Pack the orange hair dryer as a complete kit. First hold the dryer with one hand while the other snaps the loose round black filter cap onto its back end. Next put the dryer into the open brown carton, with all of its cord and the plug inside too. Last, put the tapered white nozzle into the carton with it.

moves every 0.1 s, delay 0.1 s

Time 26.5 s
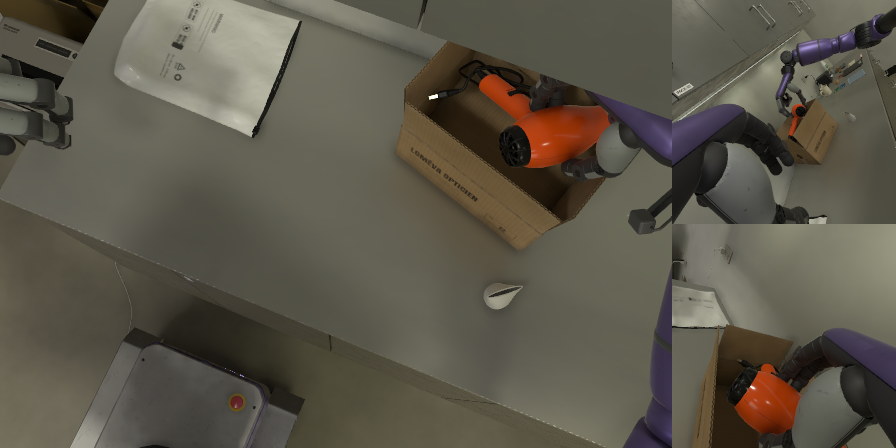C575 R589717346487599509471487595078t526530717i542637719m510633719r482575598l461573589e586699201 L402680329537592515408539491070t526467717i542370719m511370719r483429616l463432604e231670330

R494533503501503495500
R494534502500503495500
R495532501500503496500
R496529501500502496500
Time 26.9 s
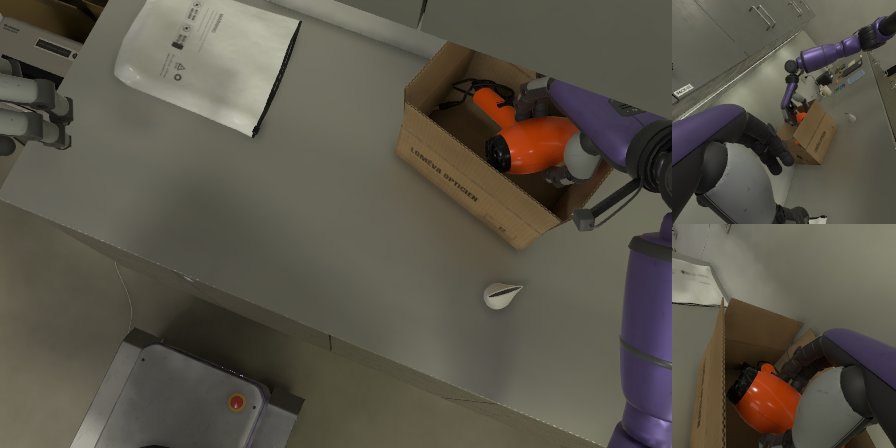C575 R587732348495600508474491596078t526530717i542637719m510633719r482575598l461573589e587704199 L402680329537592515408539491070t526467717i542370719m511370719r483429616l463432604e231670330

R496526501499502497500
R495524502499501497500
R496523502499501497500e494508514
R496521501500501497500e495507512
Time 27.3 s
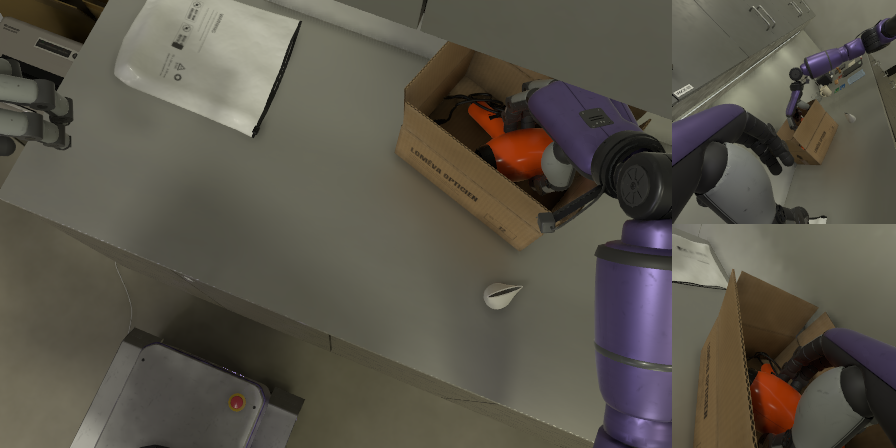C575 R586747349501600506476495597079t526530717i542636719m510633719r482575598l461573589e586709197 L402680329537592516408539491070t526467717i542370719m511370719r483429616l463432604e231670330

R497520500500501497500e495508511
R497524499498501496500
R497528498496501496500t502536493i498485499m500482496
R498529498494501495500
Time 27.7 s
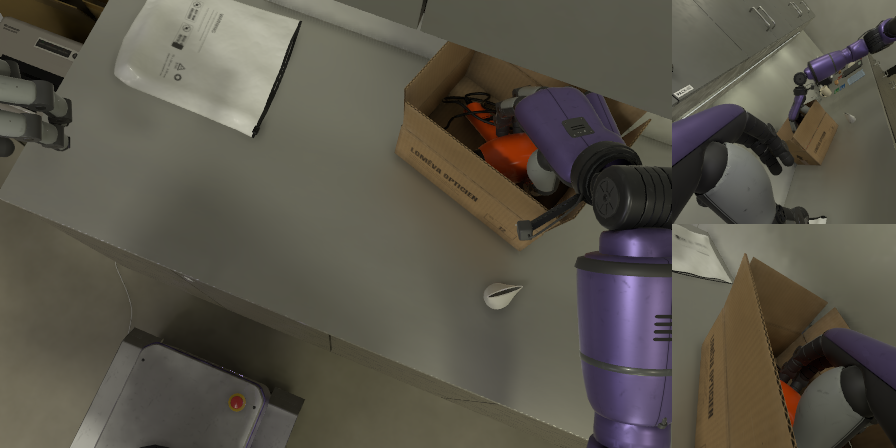C575 R584753351504599511477490597079t526528718i542635718m510631719r482575598l461573589e587712192 L402680329537591516408539491070t526467717i542370719m511370719r483429616l463432604e231670330

R499525498493501496500
Rt503538493i499484499
R499500500t502534493i499486498m500483496
Rt503529494i499487498m500485496
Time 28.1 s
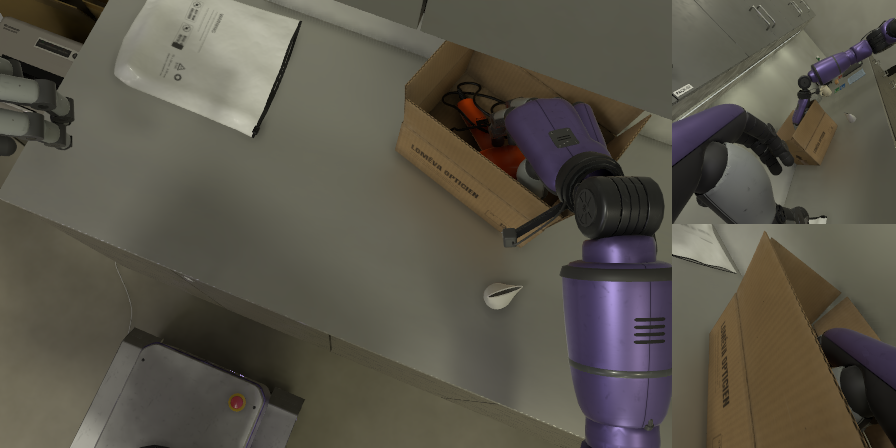C575 R584760350506599508478494597068t526536717i541632719m511628719r482575598l461573589e586713193 L402680329537592515408539491070t526467717i542370719m511370719r483429616l463432604e232670330

Rt502524496i499489499m500487497r500500501l501500501
R500502499498500499500t502521497i499490499m500488498l501499502
Rt501514498i499494499m500494498r500499503l502498503
R499503498t501500500i500501500m500503500r500500507l501498504
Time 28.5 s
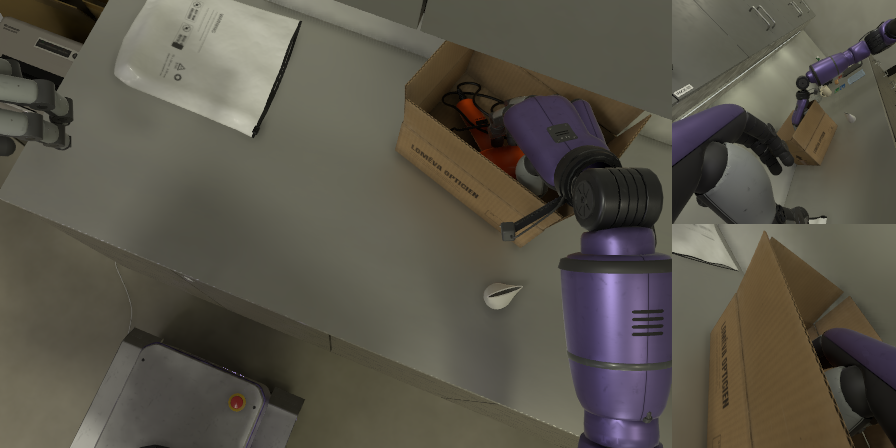C575 R584759350508600506478496597067t526536718i541632719m511627719r482575599l462572590e586712195 L402680329537592516408539491070t526467717i542370719m511370719r483429616l463432604e231670330

Rt500491500i500506500m500510500r500498507l501498507
Rt500489500i500506500m500511500r500496512
Ri500505500m500510500r500497509l500499503
Rt500497500m500507500r500498506l500500503
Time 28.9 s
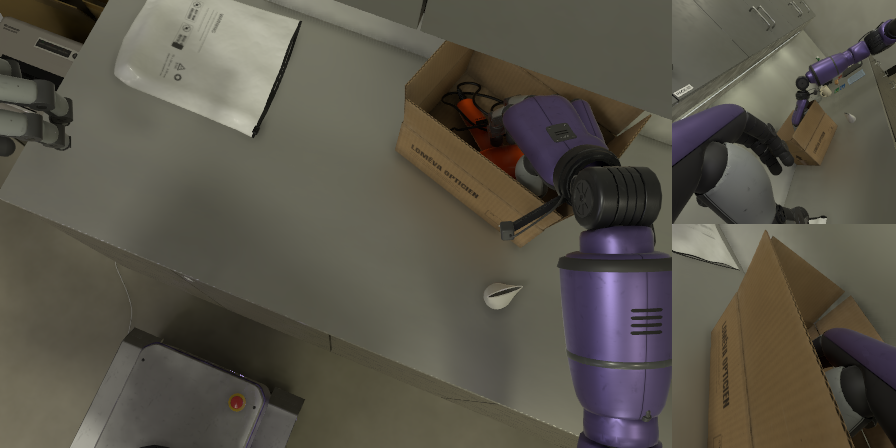C575 R584760350508600506478496597081t526528718i541636719m511635719r483572609l462570597e586712195 L402680329537591516408539491070t526467717i542370719m511370719r483429616l463432604e231670330

Rm500505501l501500503
R500499499m500503501r500500501l501500503
R503485500499500502500l501500503
R506468501500501505500
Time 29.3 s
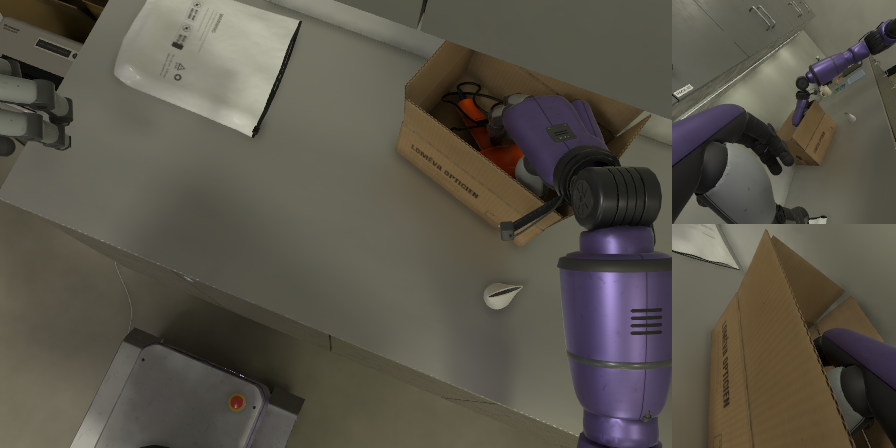C575 R584760350508600506478496597088t526525718i541639719m511640719r483570615l462570601e586712195 L402680329537591516408539491070t526467717i542370719m511370719r483429616l463432604e231670330

R507453499501501506500i500499500m500501500l500499502
R505447495501502506500t500504500i500496500m500497500
R504447490502502506500t500511500i500488500m500488500l501499501e500482513
R504448486502502506500m500488500
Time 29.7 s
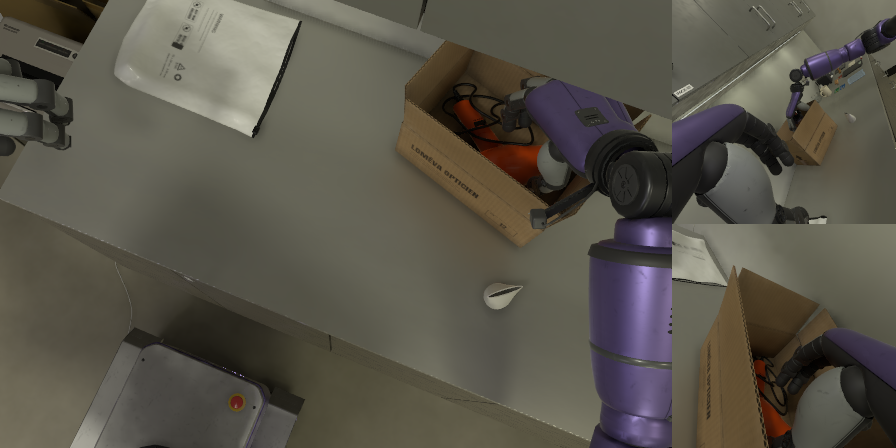C575 R586739349498600507480493598084t526528718i541636719m511639719r483570615l462568604e587705197 L402680329537591516408539491070t526467717i542370719m511370719r483429616l463432604e231670330

R504447483503503506500t500503500i500495500m500495500
R503448481504503506500t500502500i500498500m500497500
R501451476504503505500t501505499i500497500m500496499r500500498l500500499
R498455470504503505500t500502500i500499500m500498500r500501500l500500501
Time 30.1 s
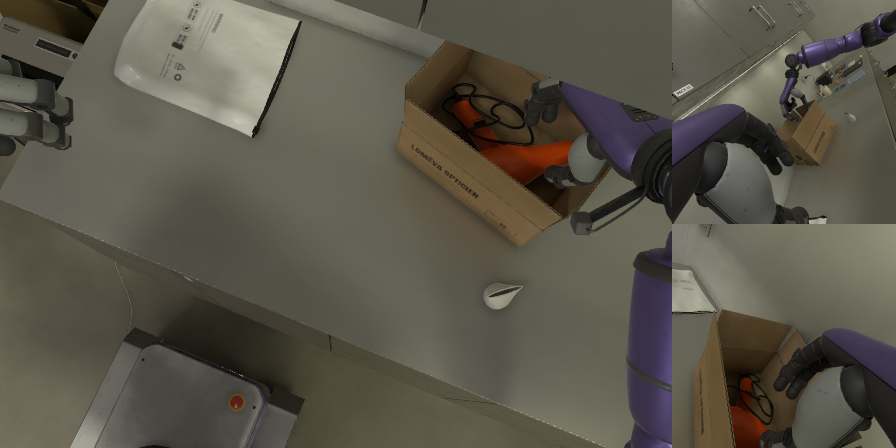C575 R587716342490599513485486598066t526535718i541627719m511629719r483570615l463568604e589699190 L402680329537592515408539491070t526467717i542370719m511370719r483429616l463432604e231670330

R493465462503504504500t501507499i500496500m500496499r500500499l500500499e506492476
R487477454502504503500t500499500i500501500m500501500r500500501l500500501
R481492451501504502500m500501500
R479503450499503501500
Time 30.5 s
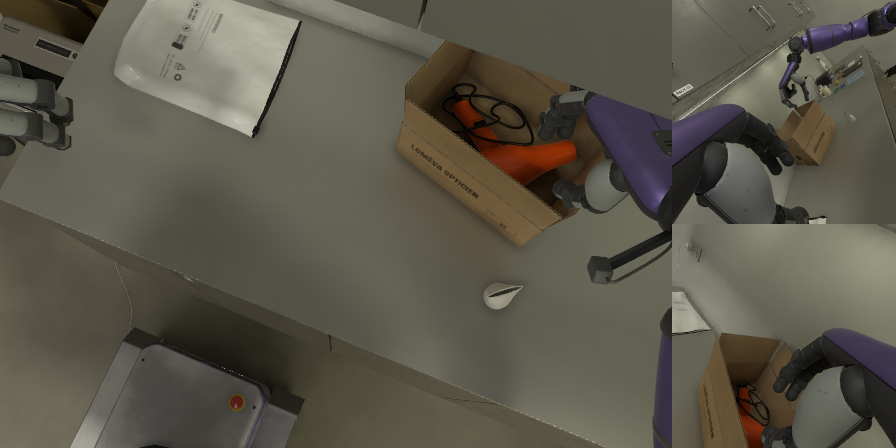C575 R582703326488597520492479598060t527539717i541625719m511626719r483570615l463568604e593696168 L402680329537592515408539491070t526467717i542370719m511370719r483429616l463432604e231670330

R479512450498503501500
R480517452498504500500
R484526456497504500500
R489534461496504499500
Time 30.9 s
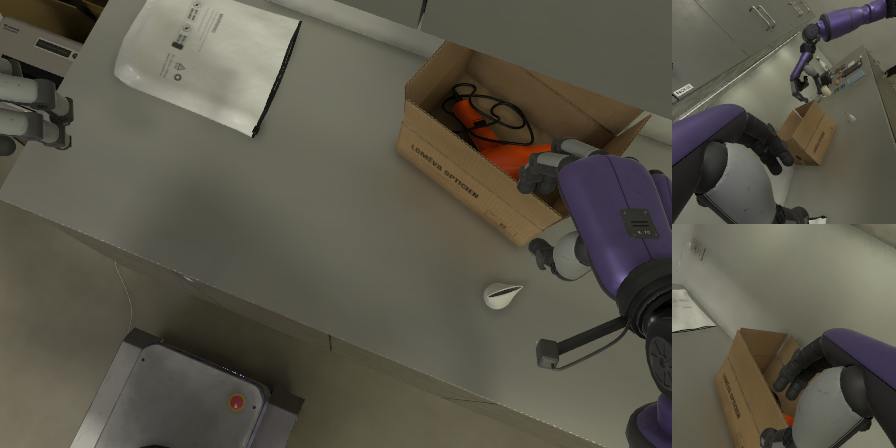C575 R574708308492597521499478598063t526537717i541627719m511627719r483570616l462568605e592692147 L402680329537592515408539491070t526467717i542370719m511370719r483429616l463432604e231670330

R496544469496504499500
R502549477496505499500
R506551483496505499500
R509550488496505498500
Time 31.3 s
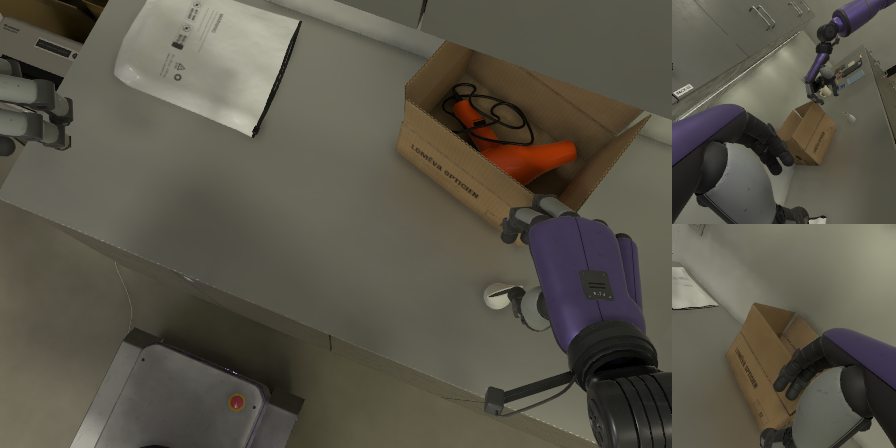C575 R572729293498598518507482598064t526537717i541627719m511627719r483570616l462568605e588682124 L402680329537592515408539491070t526467717i542370719m511370719r483429616l463432604e232670330

R510544493496505498500
R509535496497504498500
R506519498
hold
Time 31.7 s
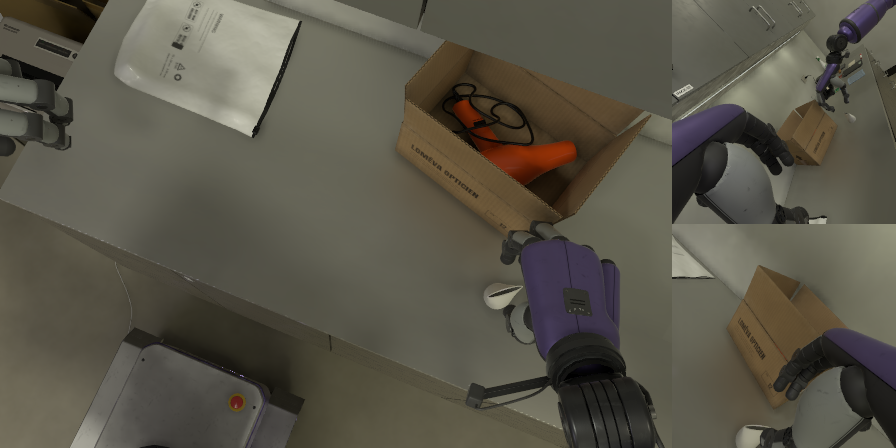C575 R577746291501599514514486598064t526537717i541627719m511627719r483570616l462568605e587683124 L402680329537592516408539491070t526467717i542370719m511370719r483429616l463432604e231670330

hold
hold
hold
hold
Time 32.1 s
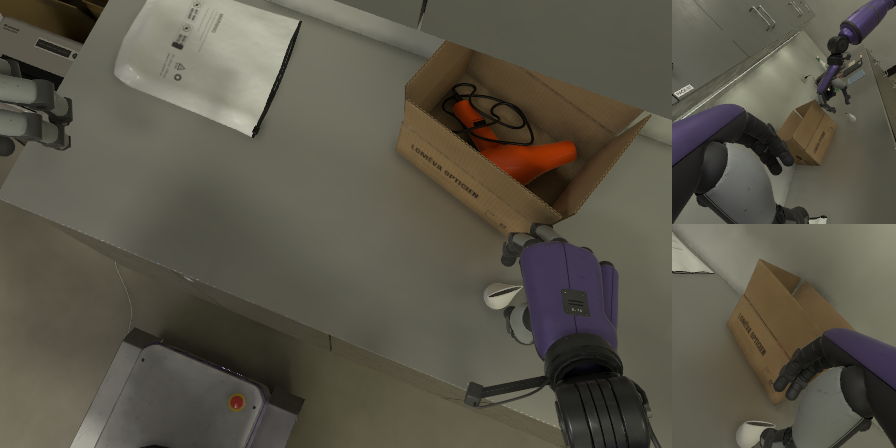C575 R577747291502599514514486598064t526537717i541627719m511627719r483570616l462568605e587683124 L402680329537591516408539491070t526467717i542370719m511370719r483429616l463432604e231670330

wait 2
R500500499
hold
R500500499
hold
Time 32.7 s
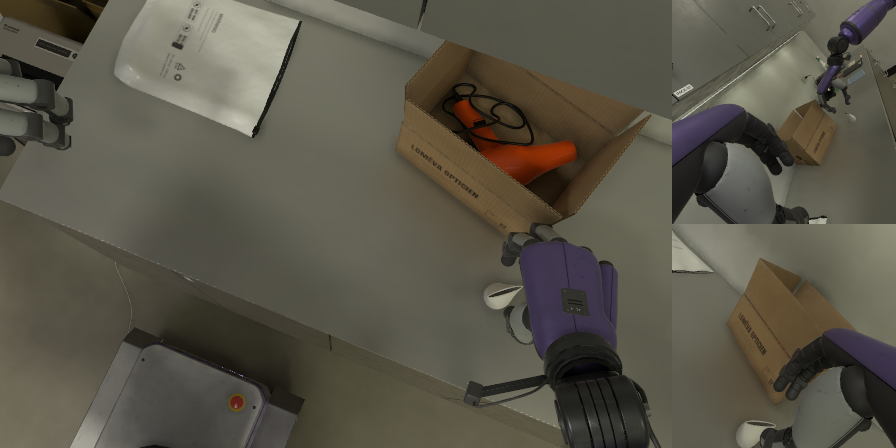C575 R577747291502599514513486598064t526537717i541627719m511627719r483570616l462568605e587683124 L402680329537591516408539491070t526467717i542370719m511370719r483429616l463432604e231670330

hold
R499512500497499495500
R498526502494498490500
R497535503493497489500e509531538
R497536502493497490500e507531537
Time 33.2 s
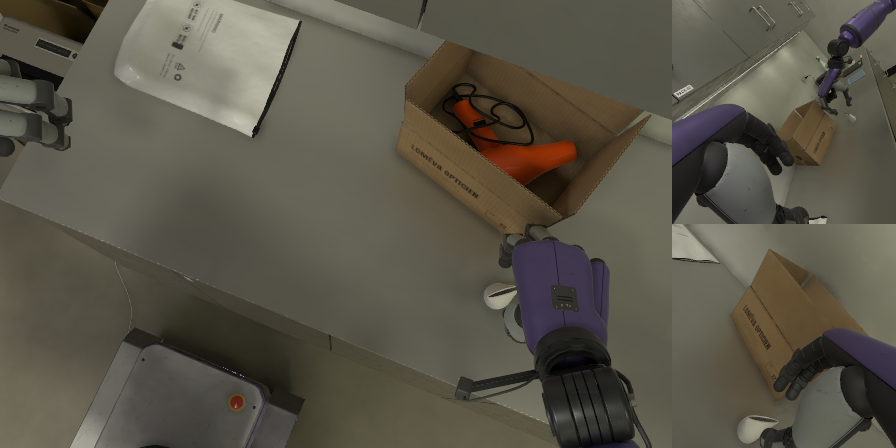C575 R577755292510599508511491599064t526537717i541627719m511627719r483570616l462568605e589689131 L402680329537591516408539491070t526467717i542370719m511370719r483429616l463432604e232670330

R497532501495497492500e505528531
R498529499497498494500
R500524499499499497500
R499517499
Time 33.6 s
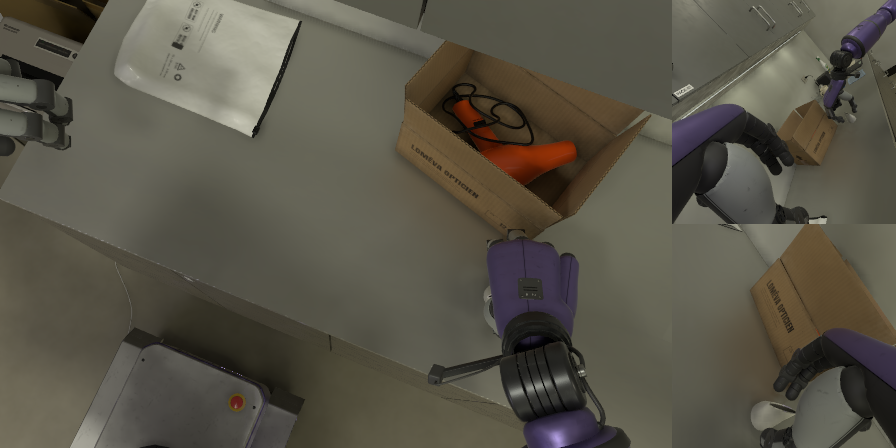C575 R577769292521598501507498600064t526537717i541627719m511627719r483570616l462568605e590695137 L402680329537591516408539491070t526467717i542370719m511370719r483429616l463432604e231670330

R500508498
hold
hold
hold
